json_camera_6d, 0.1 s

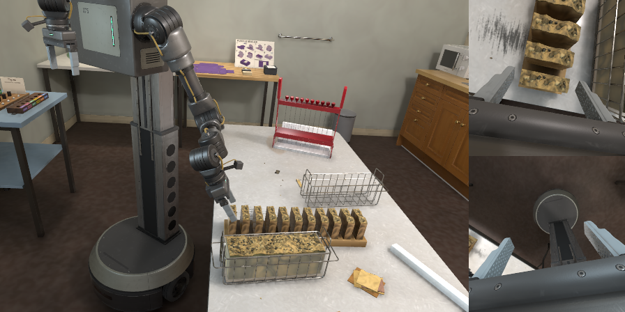R -562 -291 1072, -7 89 44, -84 -30 46, 110. L -6 175 1084, 41 81 42, 4 44 -90, 96. Base. Camera 750, 7 -89 -44
{"right": {"position": [-0.562, -0.291, 1.072], "rotation": [-0.545, 0.338, -0.767, -0.835, -0.297, 0.463], "gripper": 0.110}, "left": {"position": [-0.006, 0.175, 1.084], "rotation": [0.911, -0.386, -0.147, 0.043, 0.443, -0.896], "gripper": 0.096}, "base": [0.000, 0.000, 0.000]}

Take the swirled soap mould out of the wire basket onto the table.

{"right": {"position": [-0.563, -0.291, 1.072], "rotation": [-0.545, 0.338, -0.767, -0.835, -0.296, 0.463], "gripper": 0.110}, "left": {"position": [0.000, 0.137, 1.066], "rotation": [0.887, -0.428, -0.173, 0.042, 0.449, -0.893], "gripper": 0.096}, "base": [0.000, 0.000, -0.001]}
